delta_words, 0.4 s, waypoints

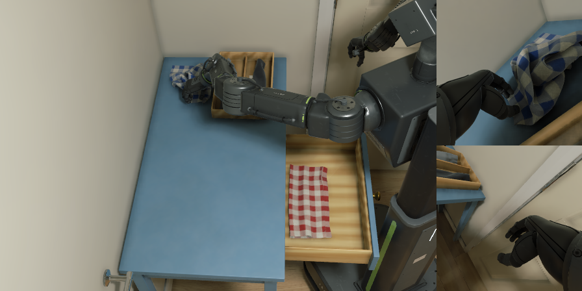R 375 1231 1278, 0 100 0, -30 0 95, 34, tips 13 16 104, 18 62 105, 4 63 105, -10 63 102, -23 65 92. L -190 1357 1260, -4 100 1, 99 4 -14, 24, tips 12 -21 105, 17 -58 105, 3 -58 105, -11 -58 102, -23 -60 92. Base. Camera 2154, -6 79 60, 100 8 0

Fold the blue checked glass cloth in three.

R right 0 close 1t500501500r500500500l500500500 L down 7 tipaway 0t500500500i500500500m500500500r500500500l500500500 B500500500
